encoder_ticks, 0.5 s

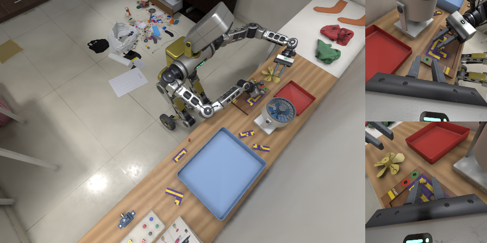R joints 70 -5 -77 82 -143 52 37, 486 241 59, 49 67 -56, 81 -59 0, 28. L joints 73 73 -63 72 -46 83 -75, 487 378 123, 25 -77 -59, -95 -31 0, 28. Torso joints 244. Base. Camera 567 -647 1090, -28 30 -91, 72 69 1
2843,1994,1167,2982,426,2641,2465,28,2882,2880,1327,2863,1522,2995,1200,28,244,0,0,2048

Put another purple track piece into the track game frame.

2832,2129,1192,3257,294,2907,2704,28,2863,3012,1314,3284,1382,2667,1592,28,244,0,0,2048
